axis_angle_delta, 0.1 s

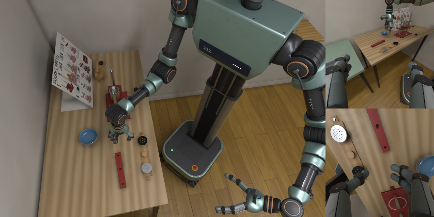R 520 -226 135, 1 0 -100, 58 -82 1, 48, tips 0 -33 145, 12 32 147, -12 32 146. L 446 301 254, 29 -86 -41, -96 -27 -11, 126, tips 0 75 145, 12 -74 147, -12 -74 147. Base. Camera 774 192 1152, -44 -31 -84, -64 77 5

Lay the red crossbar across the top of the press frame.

right position: -0.1 0.0 0.0; rotation: -0.41 -0.91 -0.02 0.1; gripper: 4.8; thumb: 0.0 0.0 0.0; index: 0.0 0.0 0.0; middle: 0.0 0.0 0.0
left position: -0.1 0.0 0.0; rotation: 0.02 -0.99 -0.16 0.1
base: 3.6 -1.1 5.6
